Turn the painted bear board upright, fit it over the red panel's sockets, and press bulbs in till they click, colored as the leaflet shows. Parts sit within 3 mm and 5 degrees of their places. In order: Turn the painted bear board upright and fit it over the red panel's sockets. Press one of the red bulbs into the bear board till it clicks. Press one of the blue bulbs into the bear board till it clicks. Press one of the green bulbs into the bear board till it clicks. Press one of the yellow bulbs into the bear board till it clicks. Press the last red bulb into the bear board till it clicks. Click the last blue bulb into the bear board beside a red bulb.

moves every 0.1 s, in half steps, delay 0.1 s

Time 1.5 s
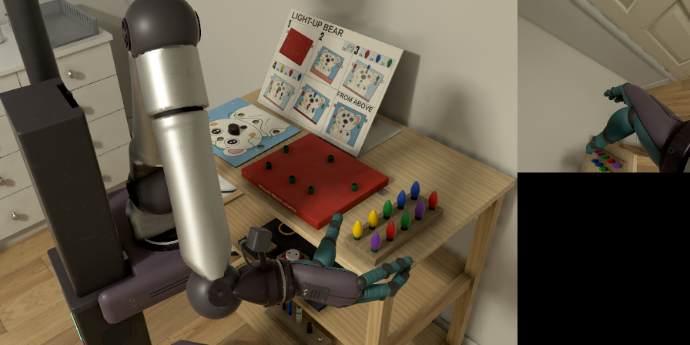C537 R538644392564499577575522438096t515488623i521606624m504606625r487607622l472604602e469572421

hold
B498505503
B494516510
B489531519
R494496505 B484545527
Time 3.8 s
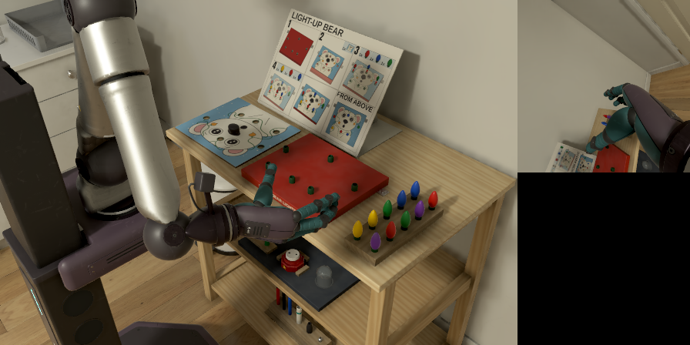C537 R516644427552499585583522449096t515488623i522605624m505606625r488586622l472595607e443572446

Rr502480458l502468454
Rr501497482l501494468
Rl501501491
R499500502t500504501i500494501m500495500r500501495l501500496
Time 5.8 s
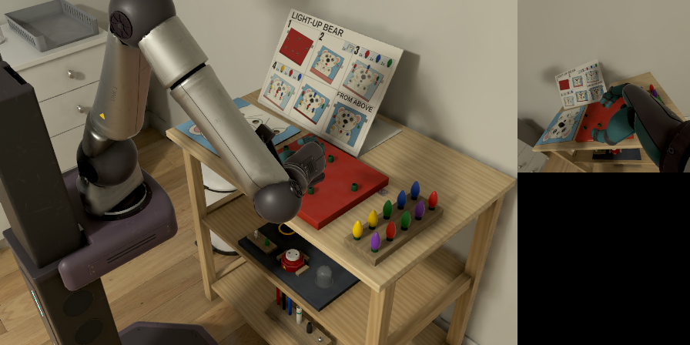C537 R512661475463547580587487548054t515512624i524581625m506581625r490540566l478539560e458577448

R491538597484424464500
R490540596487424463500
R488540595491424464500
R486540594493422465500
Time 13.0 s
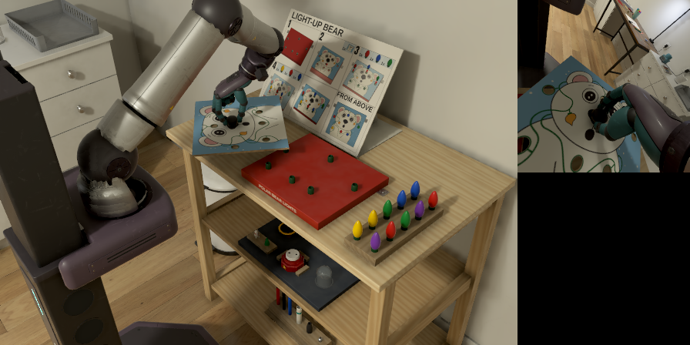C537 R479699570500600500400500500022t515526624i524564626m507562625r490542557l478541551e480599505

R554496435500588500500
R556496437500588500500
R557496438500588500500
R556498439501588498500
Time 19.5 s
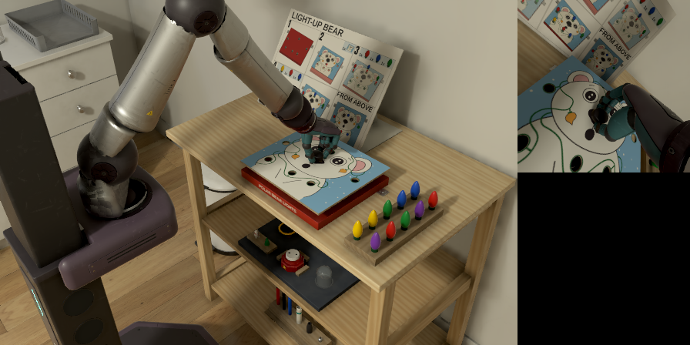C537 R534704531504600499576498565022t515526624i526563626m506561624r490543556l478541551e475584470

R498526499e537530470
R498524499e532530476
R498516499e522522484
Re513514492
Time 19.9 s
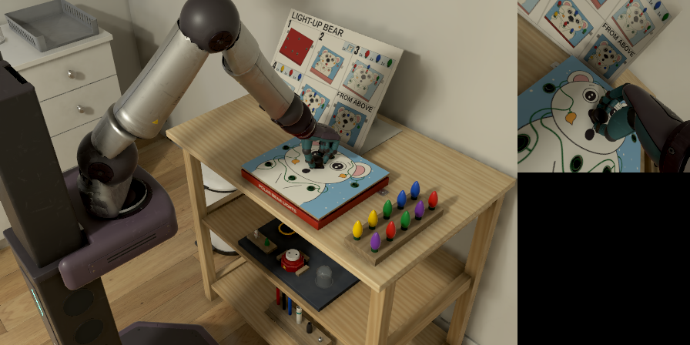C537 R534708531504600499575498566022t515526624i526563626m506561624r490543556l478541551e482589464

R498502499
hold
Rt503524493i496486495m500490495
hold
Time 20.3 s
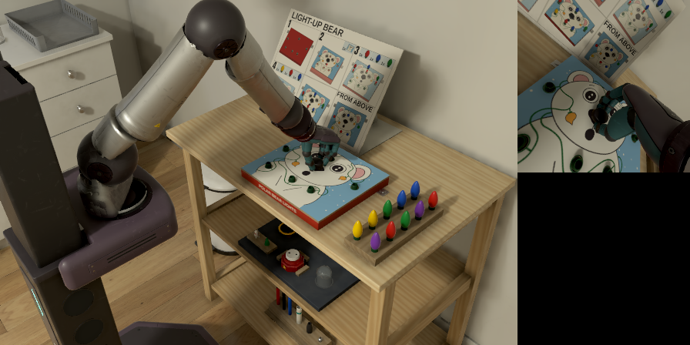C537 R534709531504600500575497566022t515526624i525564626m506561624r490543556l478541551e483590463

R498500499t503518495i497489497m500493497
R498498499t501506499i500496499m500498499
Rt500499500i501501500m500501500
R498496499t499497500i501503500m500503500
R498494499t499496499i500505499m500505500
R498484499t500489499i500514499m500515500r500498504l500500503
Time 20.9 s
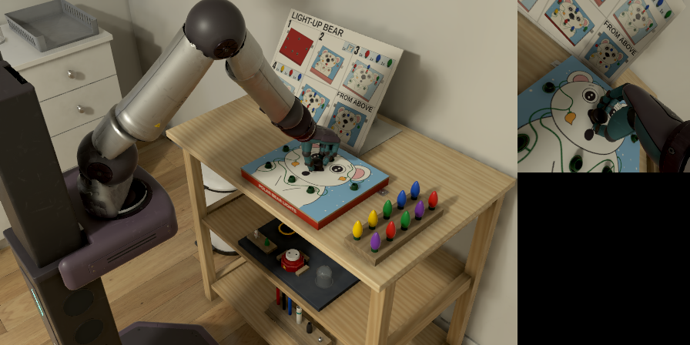C537 R534709531504600500575497566028t515522624i526566626m506564624r490543556l478541551e482590464

R498474499t500493500i499511500m500513501l500499503
R500462497t500497500i499507500m500509501r500498507l501498506
R500452493501502498500r500499505l500499504
R511452471502510497500i499499500r500500504l500500503
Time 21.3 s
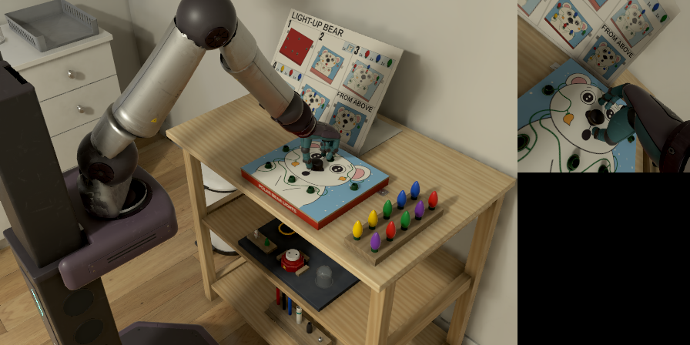C537 R534705531504600499575498566046t515516624i525577626m506576625r490541561l478540555e479587466

R525456444503518492500r500500502l500500502
R541462409504528488500r500500502
R557468381506538485500r500500502
R568470359507544480500l500500501
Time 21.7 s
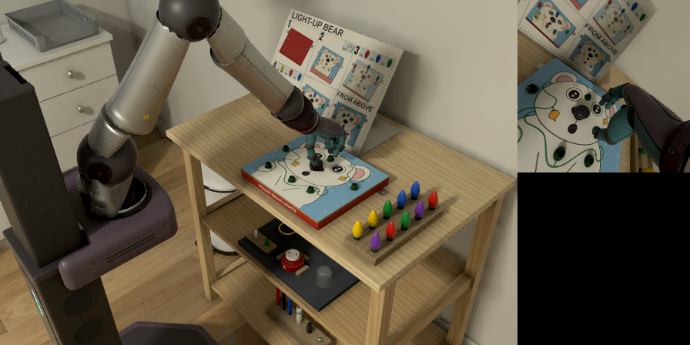C537 R538699522508600500581494558045t515517624i524576626m506577625r490540565l478540558e473582464

R572474350507548480500r500500501e492522378
R575476345508548479500
R575480345508550479500
R575484345508550479500l501499501
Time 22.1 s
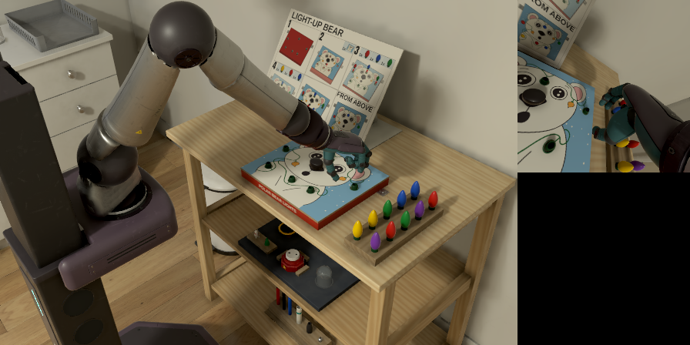C537 R551695497519598501593482533045t515517624i524576626m506577625r490540566l478540559e471586442

R574486346508550479500e494534416
R569492357507546480500e500536426
R560496373506540482500e502536435
R546502402503532485500e505532452
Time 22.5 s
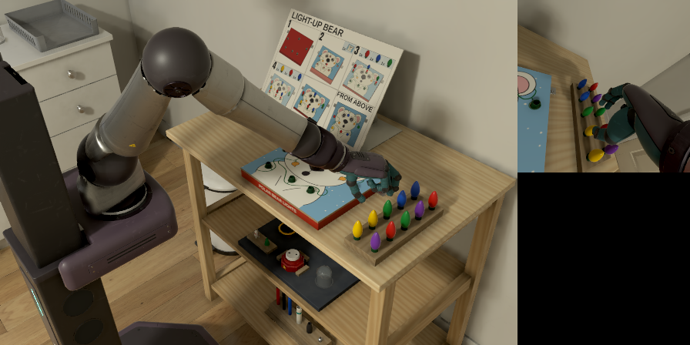C537 R561693477528596499595472511045t515517624i524576626m506577625r490540566l479539560e470589433

R530506431503522490500e507526466
R518506458502514494500e507518480
Re504510491
hold
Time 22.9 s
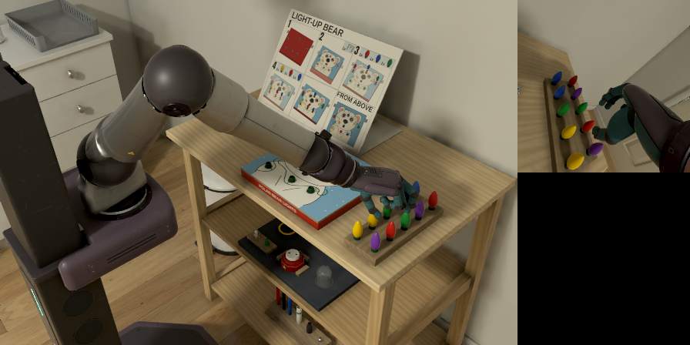C537 R566694466533594497594467499045t515517624i524576626m506577625r490540566l479539560e471594427

hold
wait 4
R498496503
hold
hold
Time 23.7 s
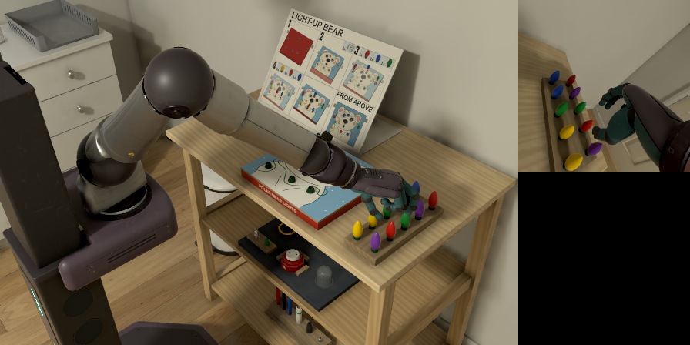C537 R566694465533594496594467498045t515517624i524576626m506577625r490540566l479539560e471594426

hold
hold
R497512500t500505501i500494500m500495500
R497526500
R497548500i500494500m500495500
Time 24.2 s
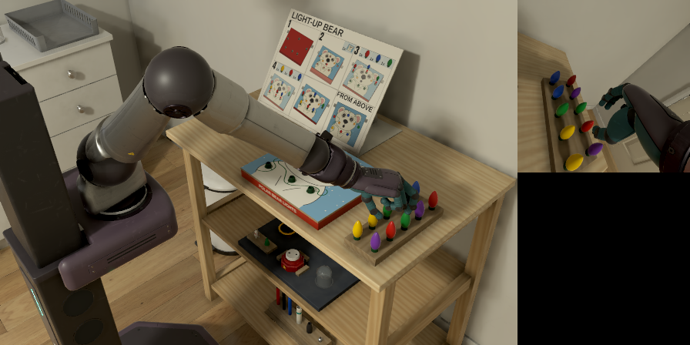C537 R566695466533594496594467498040t515519624i524573626m506574626r490540566l479539560e471594426

R498562503t500505500i500494500m500495500
R499564502t500506500i500494500m500495500e537558473
R499556502i500494500m500495500e530552475
R497536500t500506500i500494500m500495500e520536482
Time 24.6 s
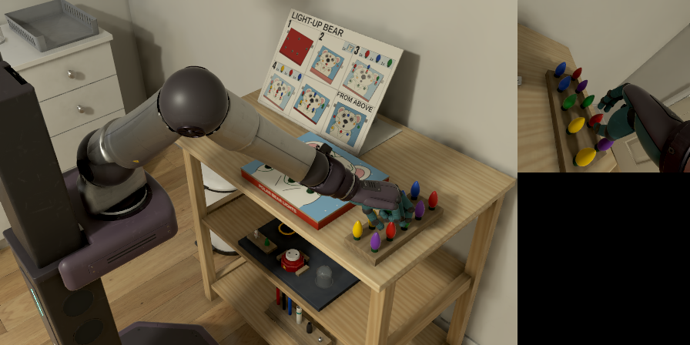C537 R566704466533594497594467498027t515525625i524566626m506568625r490540566l479539560e476601423

Rt500506500i500494500m500495500e510520490
Rt500506500i500494500m500495500
Rt500506500i500494500m500494500
Rt500500499i500499499m500494499
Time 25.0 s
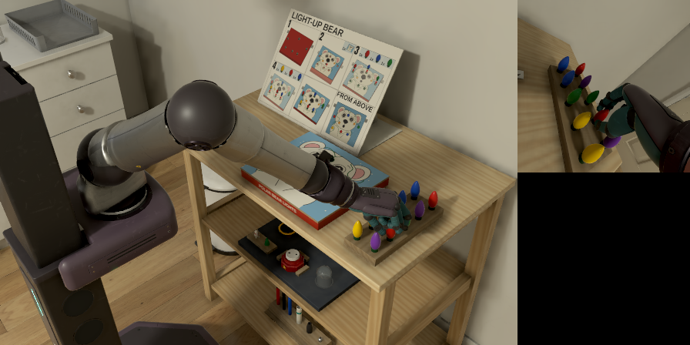C537 R566707466533594496594467498016t515531625i524560626m506562626r490540566l479539560e478605421

R498498499t500507497i499495498m500497498
R498488499t501517494i498492496m500494496r500500497l500500498
R497476500t502525492i498489496m500493496l501500497
R497460500t502519494i498491497m500494497r500500497
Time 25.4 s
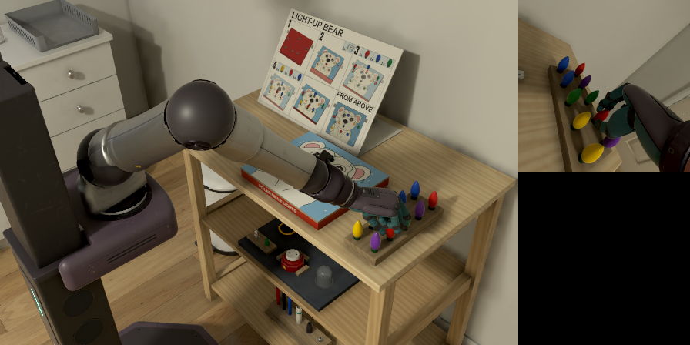C537 R566706466533594497594467498013t515531624i524559625m506561625r490540565l479539559e478605421

R496450502m499493497r500500497l501501497
R495436506r500500497
R488426516500498500500l500500498e460438535
R471418543499494502500i498490497r500500497l500500498e450428548
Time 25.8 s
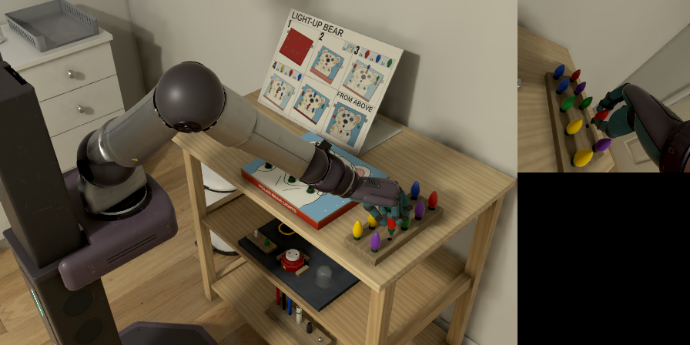C537 R566699466533594496594467498013t515533624i524559625m506561625r490540561l479540555e475599424

R452416574498488503500e445422562
R435426604498484503500r500501497l500501498
R421444626499480504500
R414464635499480504500t502519494i498489496m500492497l500501498e470450569
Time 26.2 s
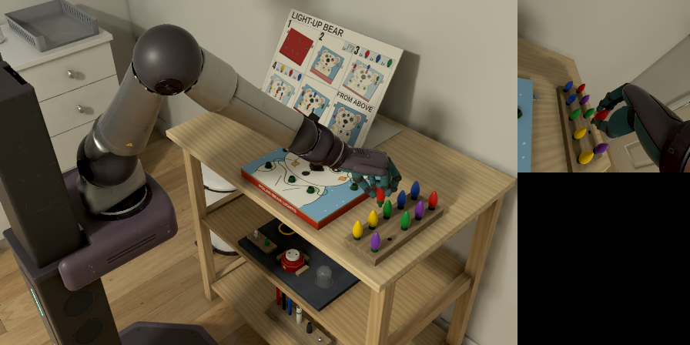C537 R559687477532595498595468504013t515533624i524559626m505561625r491541558l479540553e467588432

R410480642500478507500r499501498e481464563
R408492644498478506500l500501499e495476558
R408500644498478506500t503522492i497488495m500491496r499501499l500501499e508486557
R407508645498478506500t503523491i497487495m500490496r500502499e521494557
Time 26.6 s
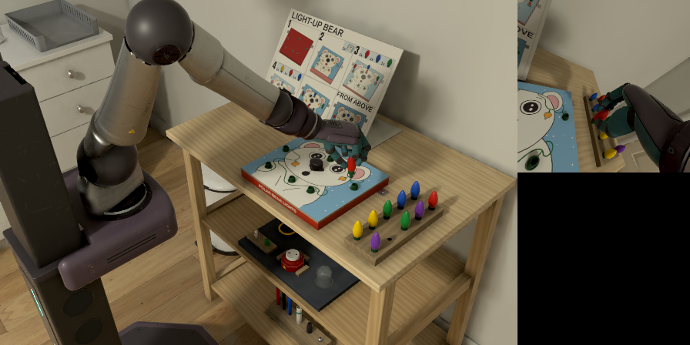C537 R544684502529596501594471516012t515533624i524559626m506561625r490542556l478541551e464581445

R408512644498478506500t503524491e531502557
R408520644498478506500e542512558
R410524642500478507500e551520562
R410530642501478506500e561530569
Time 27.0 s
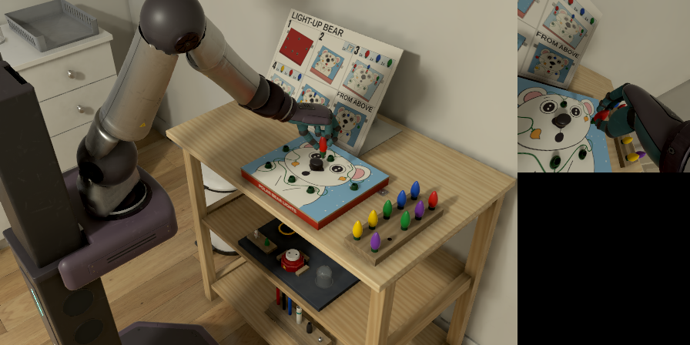C537 R533686522527596503593474526012t515533624i524559625m506561625r490543556l478542551e468581451

R412536639501478506500e567536575
R417540628499480504500e566544580
R429542612499482504500e561546576
R445538583499486504500e549542562
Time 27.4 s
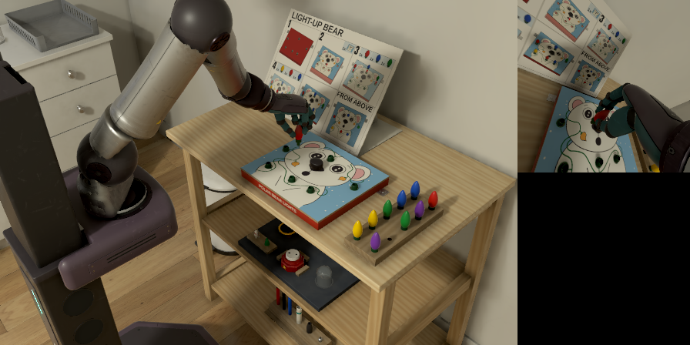C537 R520691543523597506590476536012t515533624i524559625m506561625r490543556l478542551e478586462

R462534556500490503500
R478522531
hold
hold
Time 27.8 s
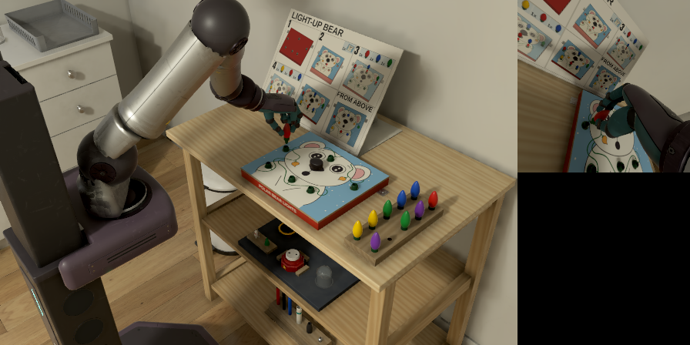C537 R514697552522597507588478541012t515533624i524559625m506561625r490543556l478542551e485592471

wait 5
R500500497
hold
hold
R500498497
hold
hold
R497502498501500496500
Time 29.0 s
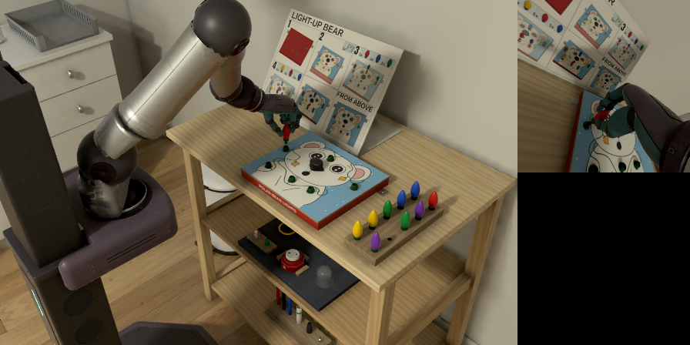C537 R514697552521597507588478541012t515533624i524559625m506561625r490543556l478542551e485592471

R497506498503500492500
R496512499
R498516499504500495500
R498518499
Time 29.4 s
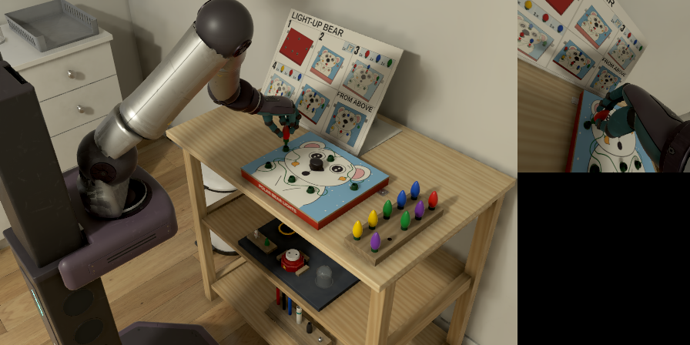C537 R514698552524597508588475541012t515533624i524559625m506561625r490543556l478542551e486593471

R498520499
R498514499
Rt504524491
hold
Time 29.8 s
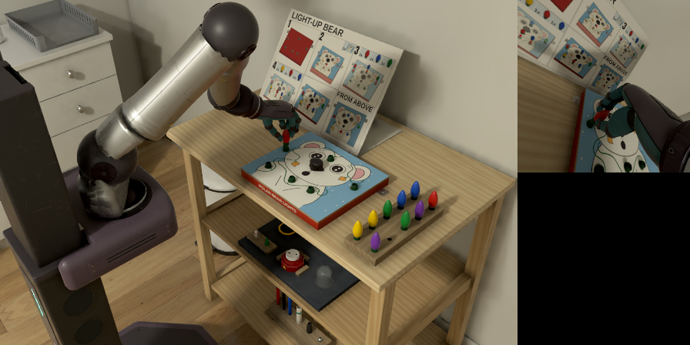C537 R514701553525597508588474541012t515533624i524559625m506561625r490543556l478542551e488595473

hold
hold
R500508497
R500518497
R500526497
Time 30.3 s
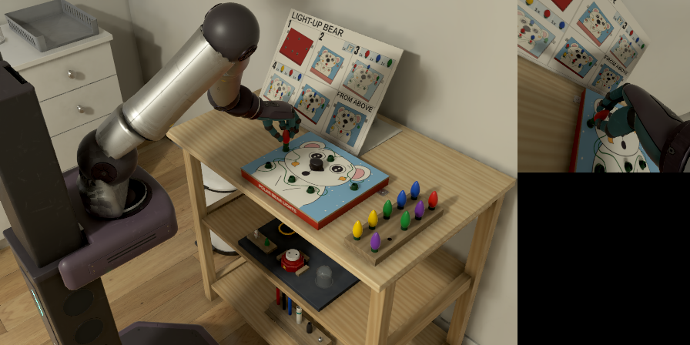C537 R514701553525597508588474541012t515533624i524559625m506560625r490543556l478542551e488596473

R498526499
R500524497
hold
R501512498
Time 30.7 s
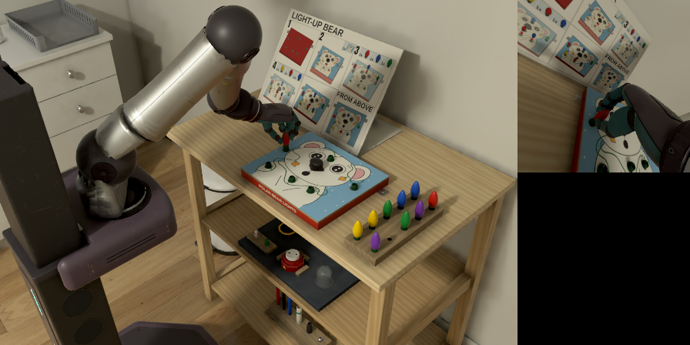C537 R513703553526596509587473541012t515533624i524559626m506561625r490543556l478542551e490598474

R501504498
R501498498e499500494
R501492498e497498493
R501492498
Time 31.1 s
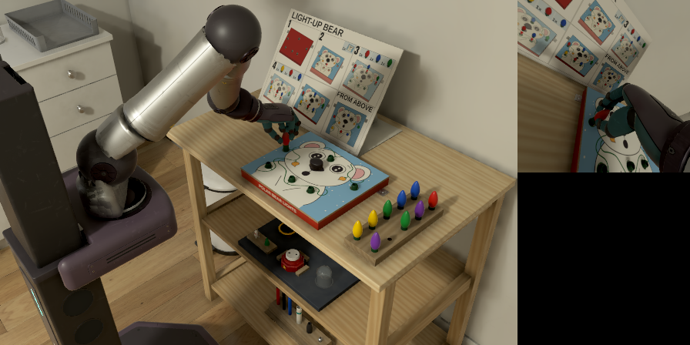C537 R513703553525596508587474541012t515533624i524559626m506561625r490543556l478542551e489597474

Rt502524490
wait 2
R501496498t502519494i498491497m500492497
Rt501507498i499497499m500497499
R501486498t500499500i500501500m500501500
R500474497t500497500i500504500m500504500
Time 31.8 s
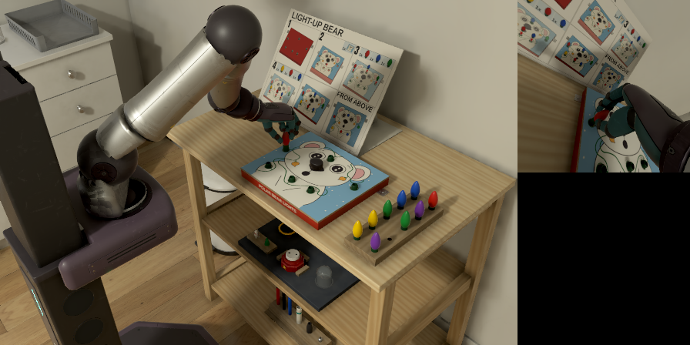C537 R513702553525597508588474541013t515532624i524559626m506560625r490543556l478542551e489597473

R500458497t500496500i500505500m500506500
R503452492t500486499i500517500m500516500r500498504l500498504
R522456476500504500500t500487500m500513500l500499503
R546464454501506498500t500491500m500509500r500498507l501498506e471472454
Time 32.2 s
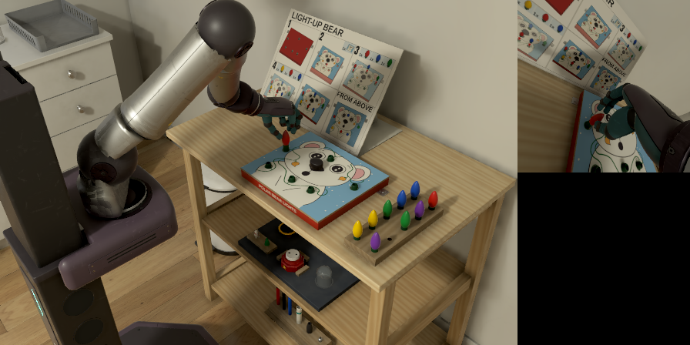C537 R514698552525596508588474541026t515526625i524565626m506567625r490543556l478541551e486593471

R576474426500510497500r500500504e476480438
R599480404501512496500r500500503l500500503e480486426
R612484389501514496500r500500502l500500502e481490424
R620488382502516494500r500500502l500500502e485496425
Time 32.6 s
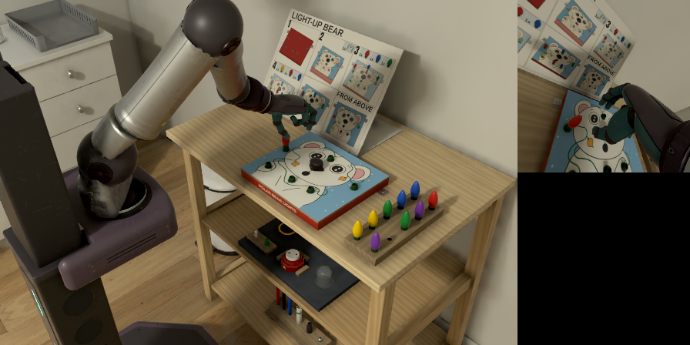C537 R523693544526596507589473537045t515517625i524577626m506576625r490541563l479539557e481589463

R622490379502516494500r500500502e489502430
R625494378502516494500r500500502e494508434
R626496377501518496500e499514437
R626498377501518496500r500499501e504520444
